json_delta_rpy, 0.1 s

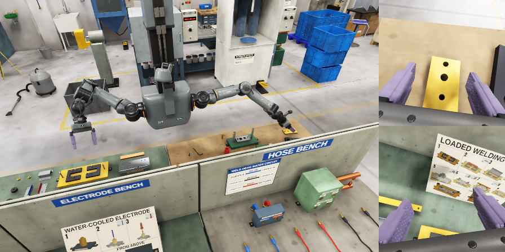R 301 -520 1253, 59 -1 -81, 34 -90 26, 94. L 161 993 897, 11 72 -68, 99 -15 0, 80. Base. Camera 1315 -181 2072, -76 19 -62, 27 96 -3

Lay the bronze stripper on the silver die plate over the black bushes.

{"left": {"position": {"x": 2.2, "y": -0.7, "z": -5.9}}}
